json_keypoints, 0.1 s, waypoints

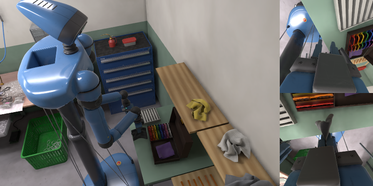R 326 -6 144, 2 1 -100, -1 -100 -1, 7. L 293 187 118, 9 -26 -96, 84 -49 21, 30. Base. Camera 201 -1064 1463, 12 75 -66, 97 -24 -9
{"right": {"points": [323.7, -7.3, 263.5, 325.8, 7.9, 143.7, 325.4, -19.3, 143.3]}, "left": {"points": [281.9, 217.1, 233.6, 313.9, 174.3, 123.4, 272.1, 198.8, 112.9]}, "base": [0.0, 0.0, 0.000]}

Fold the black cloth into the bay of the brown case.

{"right": {"points": [319.6, -36.4, 276.6, 329.7, -18.3, 157.8, 325.4, -42.9, 156.3]}, "left": {"points": [281.8, 216.3, 234.2, 312.9, 173.7, 123.6, 271.0, 198.3, 113.5]}, "base": [-0.1, 0.4, 0.000]}
